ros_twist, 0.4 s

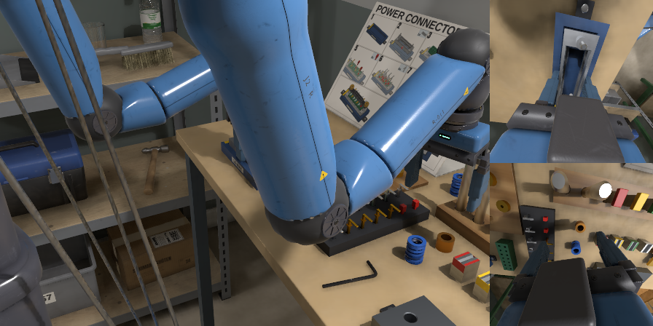R 494 -277 106, 5 -1 -100, -3 -100 1, 94. L 479 127 36, 1 -2 -100, -93 38 -1, 46. Base. Camera -201 -511 545, 62 60 -50, 69 -72 -2

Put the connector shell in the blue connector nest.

right_twist: {linear: {x: 0.000, y: 0.000, z: 0.000}, angular: {x: 0.00, y: 0.00, z: 0.00}}
right_gripper: {position: 0.094}
left_twist: {linear: {x: 0.002, y: -0.001, z: -0.004}, angular: {x: 0.01, y: 0.01, z: 0.01}}
left_gripper: {position: 0.061}
cmd_vel: {linear: {x: 0.000, y: 0.000}, angular: {z: 0.000}}
